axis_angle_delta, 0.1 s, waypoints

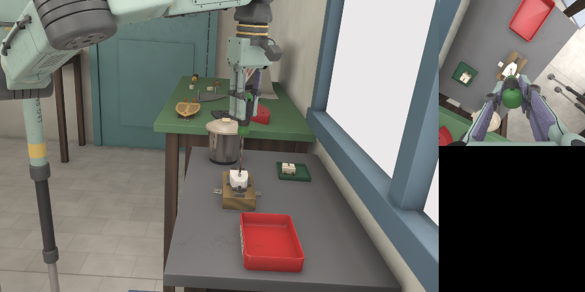R 683 143 922, 0 0 -100, -60 -80 0, 28. Base. Camera 879 -623 1123, -29 89 -35, 94 33 6

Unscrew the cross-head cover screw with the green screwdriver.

position: 0.0 -0.1 -0.3; rotation: -0.11 -0.04 0.99 0.2; gripper: 1.9
base: 0.0 0.0 0.0
